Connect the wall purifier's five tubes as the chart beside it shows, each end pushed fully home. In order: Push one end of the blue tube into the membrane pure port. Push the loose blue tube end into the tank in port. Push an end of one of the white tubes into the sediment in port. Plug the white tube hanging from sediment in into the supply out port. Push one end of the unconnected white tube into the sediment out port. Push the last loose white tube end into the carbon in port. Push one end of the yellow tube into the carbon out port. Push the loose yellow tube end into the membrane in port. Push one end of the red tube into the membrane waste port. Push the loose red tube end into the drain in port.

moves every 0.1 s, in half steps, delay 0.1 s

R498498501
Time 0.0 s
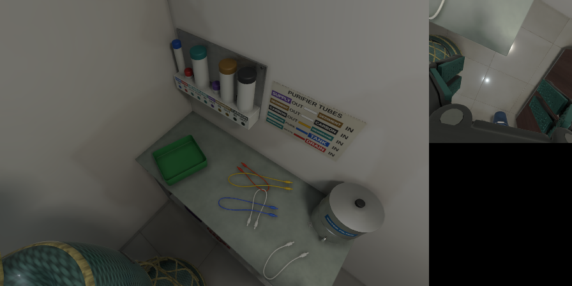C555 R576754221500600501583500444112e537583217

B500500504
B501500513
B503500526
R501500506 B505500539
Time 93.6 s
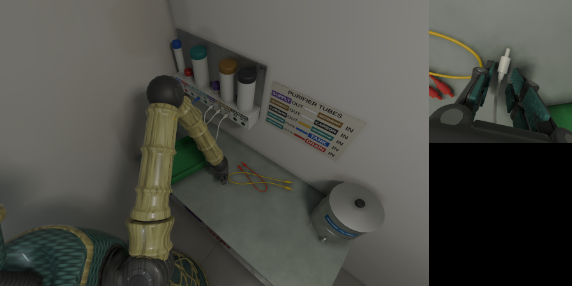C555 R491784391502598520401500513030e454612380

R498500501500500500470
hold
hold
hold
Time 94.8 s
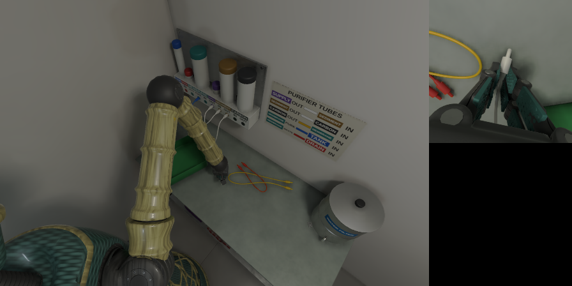C555 R491783391502598520401500513013e454612380

R499464498498494501500
R497446499496486502500
R496442500494478501500
R495456498492470501500
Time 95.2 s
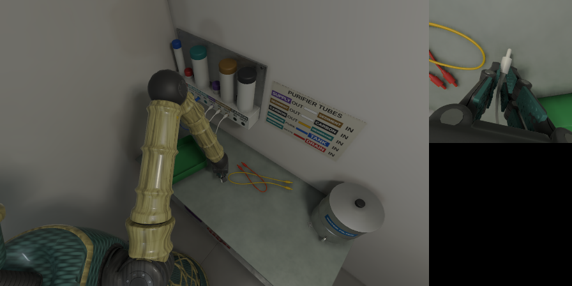C555 R491773391500598517400500503013e462600372

R496468500491466500500e573458452
R497474503494468501500e513476479
R493476505493470499500e451488504
R493472503492466497500e411494517
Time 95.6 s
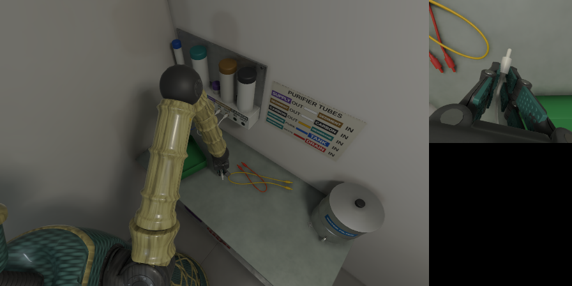C555 R490767392497599512402500480013e467594367

R494470501492464497500e401496518
R496468500492464497500
R497470503492464497500
R498468505492462497500
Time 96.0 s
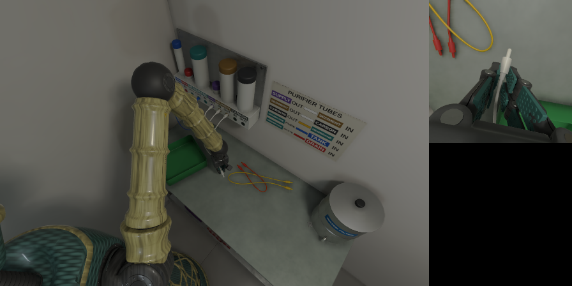C555 R489761392497600505411500454013e449592369

R497468503491462495500
R496466506493464494500
R499466507493464494500
R501464506493462494500
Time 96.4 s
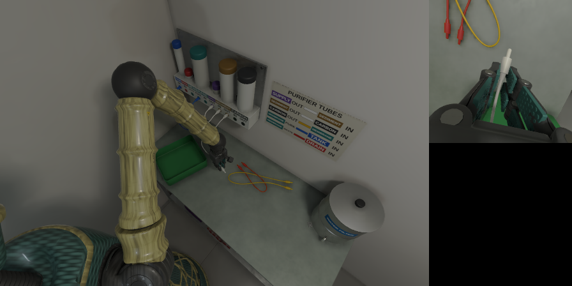C555 R489754393500600500427500431013e437590368

R503464507493464494500
R506460508494464492500
R507458512494464492500
R512454517494464492500
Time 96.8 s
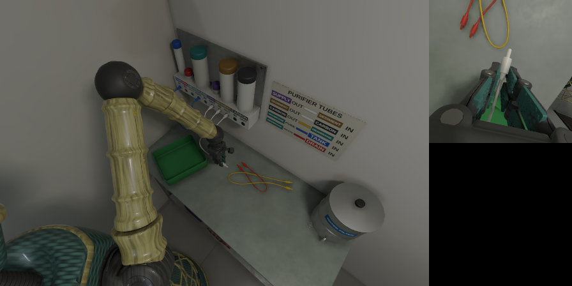C555 R490745395507600496449500414013e428587365

R516452521494464492500
R514452522496464491500
R510454522499464492500
R508458518499462492500
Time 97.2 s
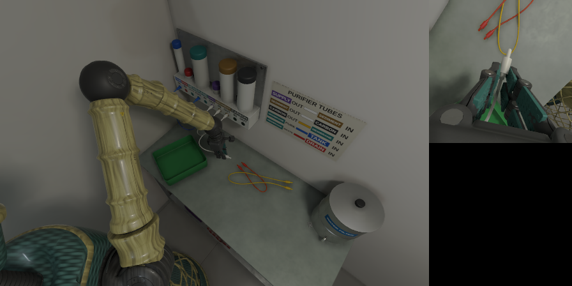C555 R493735400514599496474500403013e423584361

R508460518498462490500
R506462519498464490500
R504462518499464492500
R504462518500464491500
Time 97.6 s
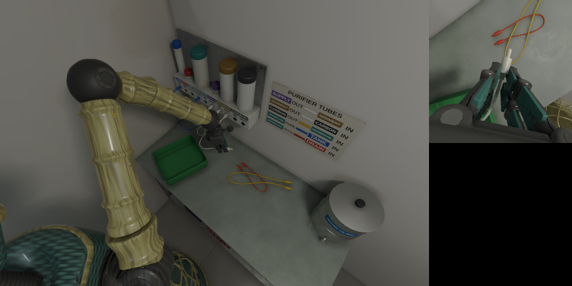C555 R495727404521598500502500400013e420579356

R505462517500464491500
R503462516501464493500
R504462518503464492500
R503464516503464492500
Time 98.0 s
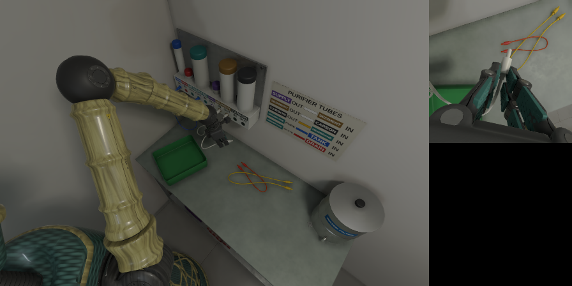C555 R496719408526596508529500404013e422573350

R503464516503462492500
R503464516503462492500
R501464517504464494500
R501464517506464493500
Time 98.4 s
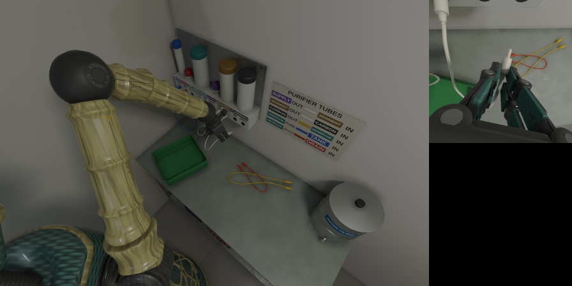C555 R496711411528594518554500416013e427565343

R504468518506464493500
R508484523504468494500
R515504528505476496500
R518516525504486498500
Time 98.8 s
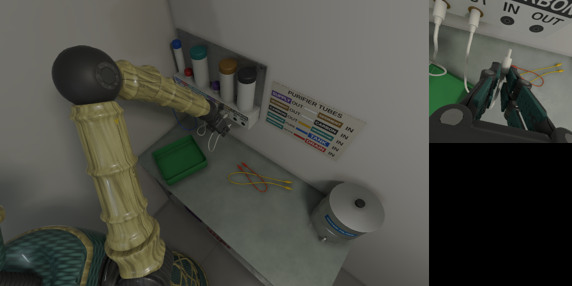C555 R498707416527592528572500431013e437562338

R514520518502494499500
R505512507
hold
hold
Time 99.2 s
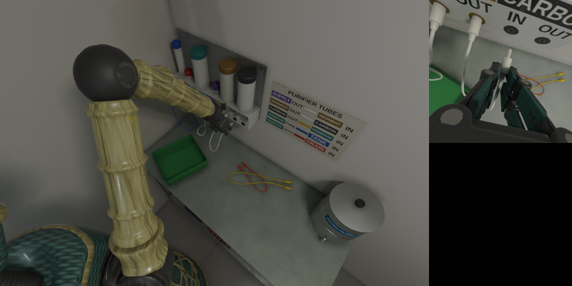C555 R500710419526592529574500433013e441563340

hold
R507500510
R512500521
R516498526
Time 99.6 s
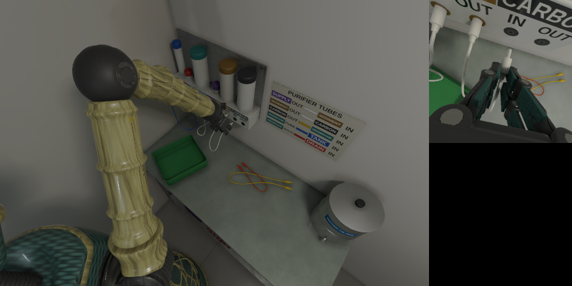C555 R501710421526592529574500433013e442564342

R517498529
R518500525
R518500521
R519498518
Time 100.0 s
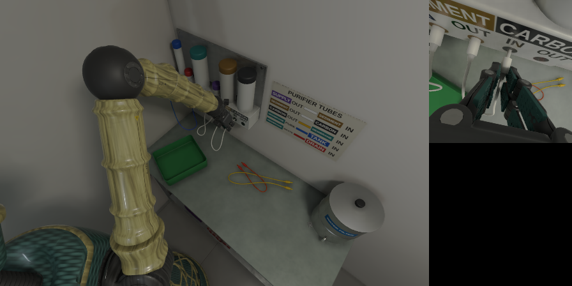C555 R504710426526592529574500433013e444566344

R520500522
R520500522
R523500523
R520500520
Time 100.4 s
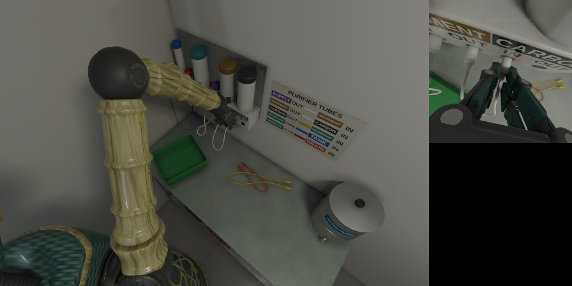C555 R506710428525593528574500433013e446567346

hold
hold
R509500509
R500500500
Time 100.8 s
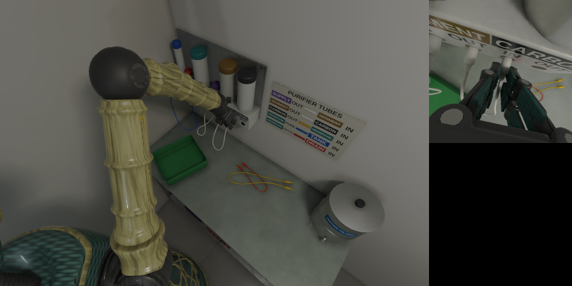C555 R506710428525593528574500433013e446567346

R499500498
hold
hold
R500500500500500500517
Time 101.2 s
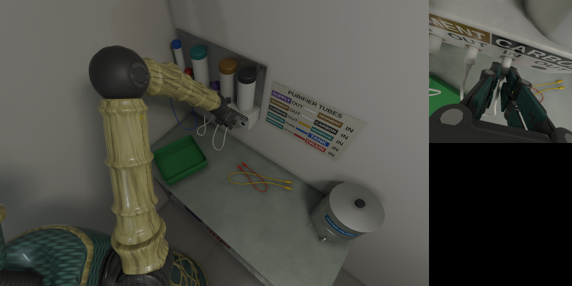C555 R506710428526592529574500433013e446567345

R498498501
R497490497
R490480491
R480460480
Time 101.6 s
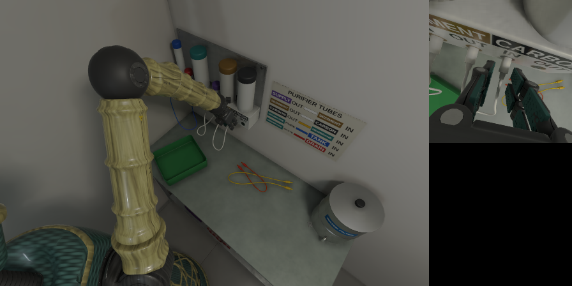C555 R505708427526592529574500433030e445566344

R477444467500502500500
R487452451498508501500
R505476443496514502500
R534516443495522504500
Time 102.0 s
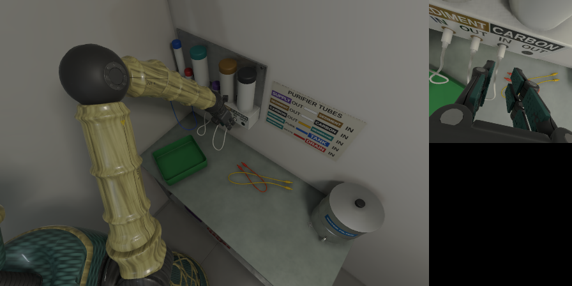C555 R503699417527592527571500429030e438559335

R557550446494526507500
R567566449492528508500
R568568446494530507500
R564566448496530506500
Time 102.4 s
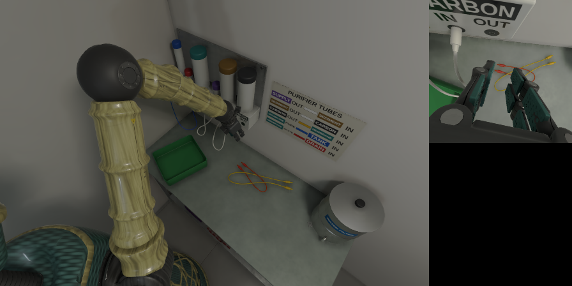C555 R517712406526595517554500416030e447564342

R562564448496530506500
R563568450494530507500
R565572454495530509500
R565572458497530508500
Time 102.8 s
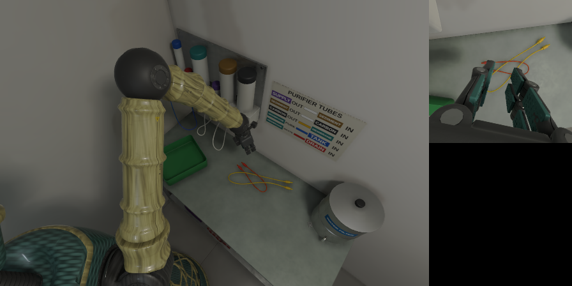C555 R531726396523597508534500406030e460573350

R563574459499532507500
R562574462499532507500
R563574464499532507500e569560533
R565572465499532507500e570562526
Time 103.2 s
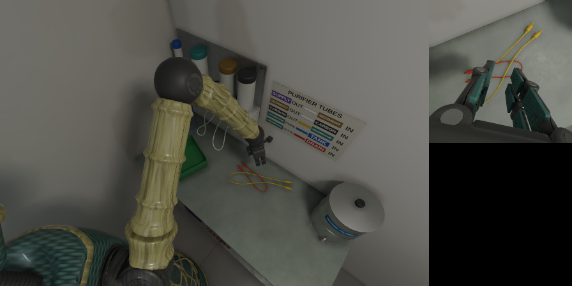C555 R545743388519598502511500401030e476585357

R566570462500532509500e579560515
R567570459501532508500
R567568459501530508500
R567568459501530508500
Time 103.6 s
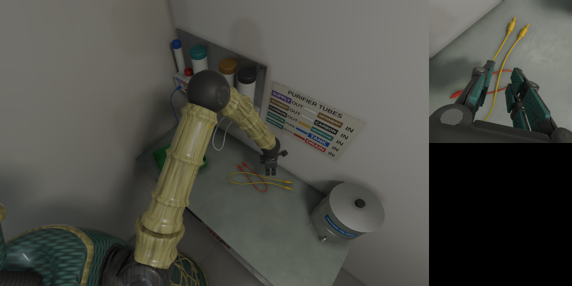C555 R560758380512599498487499401030e494599359

R566564462503530507500
R561558464503526507500
R551548467502522505500
R535532476502516504500
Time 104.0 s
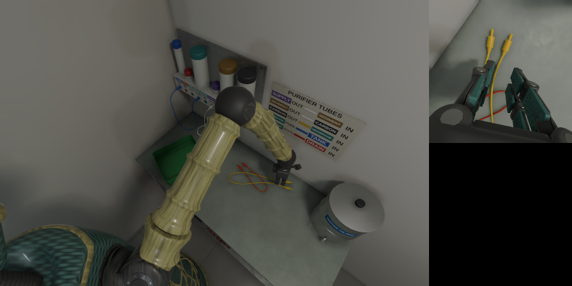C555 R573772372505600497468499405030e510611357

R520518487503510501500
R507506495
R498500496500502500500
hold
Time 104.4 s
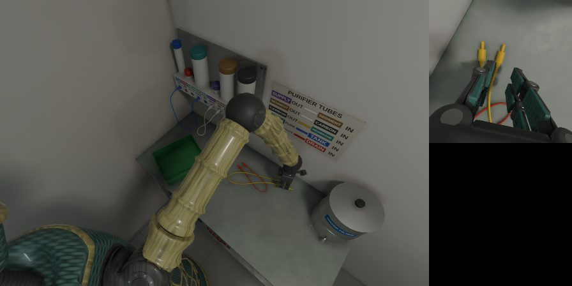C555 R576774370504600498463500407030e513613356

hold
hold
R500500500
R500504500
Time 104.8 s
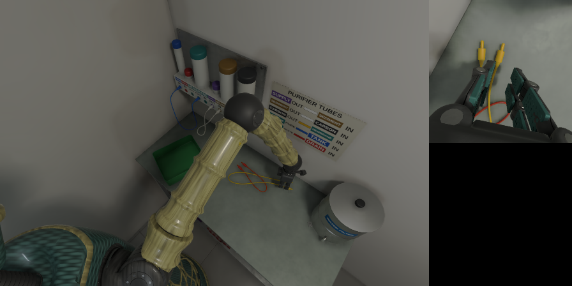C555 R576774370504600498463499407030e513614356

R499510503
R501522502502500499500
R502536504
R503544503
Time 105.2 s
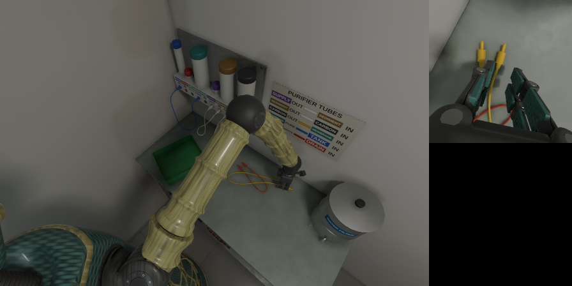C555 R577779371504600499463500407030e516618356

R503542503
R501534502
R499522503
R497512499
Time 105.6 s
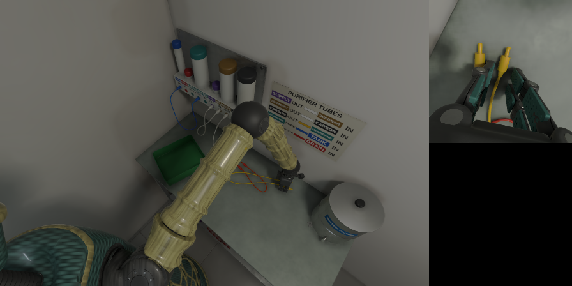C555 R577787372504600499463500407030e518624357

hold
hold
R497504499500500500490
R497504499500500500490
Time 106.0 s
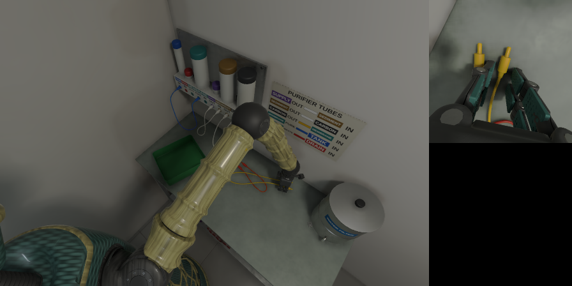C555 R577787371504600499463500407029e519624357

R497504499500500500490
R500504500499500498490
R500504500499500498491
R500504500500500500493
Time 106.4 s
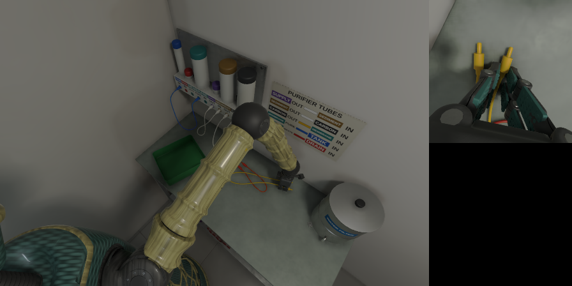C555 R577787371504600498463500407014e518625357

R500504500500500500493
R500504500500500500493
hold
hold
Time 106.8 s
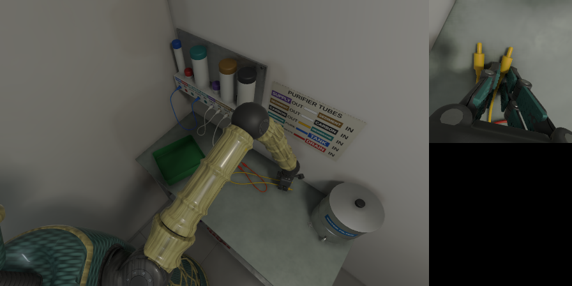C555 R577787371504600498463500407013e519625357

R500498500
R497488499
R493464499
R487438499502496499500
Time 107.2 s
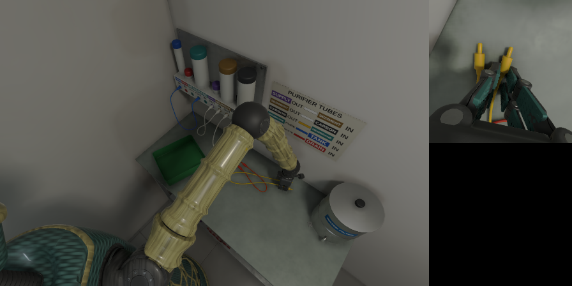C555 R577785372504600499463500407013e518622357

R472418501499492498500
R453408503499490498500
R441404506498486501500
R436406504498484501500
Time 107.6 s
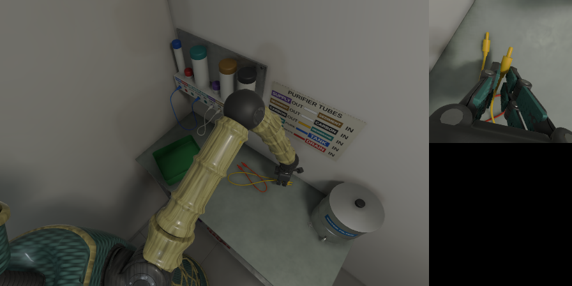C555 R569766372504600500471501404013e508604354

R438408503498486501500
R441408504500486500500
R443410505498484501500
R445414505499484503500
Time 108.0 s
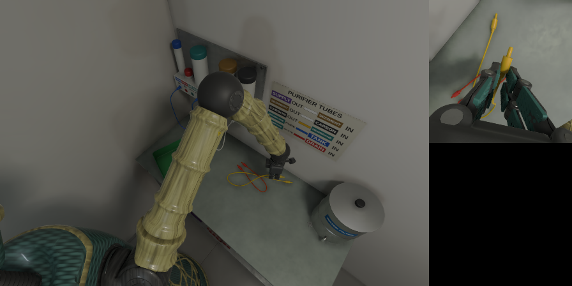C555 R556746373505600500482501402013e494587350

R443412505499484503500
R441408504500484500500
R439406505500486500500
R441406504498486501500
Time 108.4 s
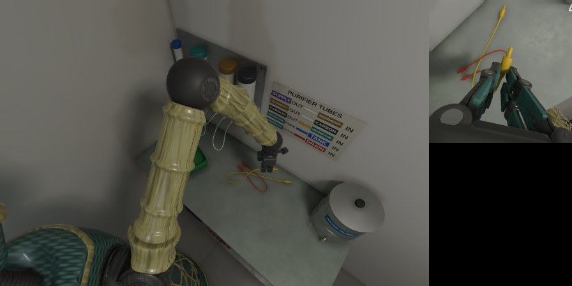C555 R544727373505600501493501400013e478571342

R447406504498484501500e413446466
R451406504498482501500
R453404503498484501500
R458400503500484500500
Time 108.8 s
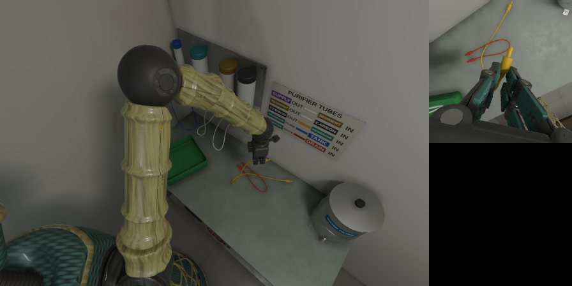C555 R533707374505600501505500400013e460560333

R464398503501482502500
R470398500499482503500
R474396501498482501500
R477396502498482501500
